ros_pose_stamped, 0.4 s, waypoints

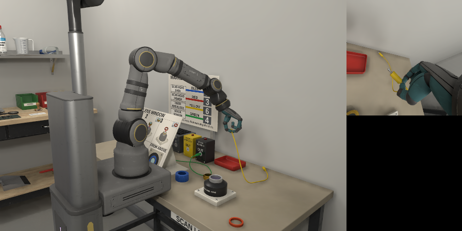R 466 -149 216, -8 4 -100, 69 -72 -8, 0, tips 14 32 91, 16 44 92, 6 37 53. Base. Camera -445 -854 531, 62 75 -21, 77 -64 0
pose: {position: {x: 0.4658, y: -0.1487, z: 0.2156}, orientation: {x: -0.926, y: -0.375, z: 0.028, w: 0.032}}
gripper: {position: 0.0000}
thumb: {thumb_x: 0.0144, thumb_y: 0.0318, thumb_z: 0.0906}
index: {index_x: 0.0159, index_y: 0.0436, index_z: 0.0917}
middle: {middle_x: 0.0057, middle_y: 0.0373, middle_z: 0.0533}
base: {forward: 0.0000, left: 0.0000, turn_left: 0.000}

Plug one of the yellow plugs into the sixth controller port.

pose: {position: {x: 0.4336, y: -0.2188, z: 0.3357}, orientation: {x: -0.967, y: -0.250, z: 0.028, w: 0.045}}
gripper: {position: 0.0002}
thumb: {thumb_x: 0.0184, thumb_y: 0.0527, thumb_z: 0.0755}
index: {index_x: 0.0210, index_y: 0.0250, index_z: 0.0758}
middle: {middle_x: 0.0057, middle_y: 0.0374, middle_z: 0.0533}
base: {forward: 0.0000, left: -0.0001, turn_left: 0.000}
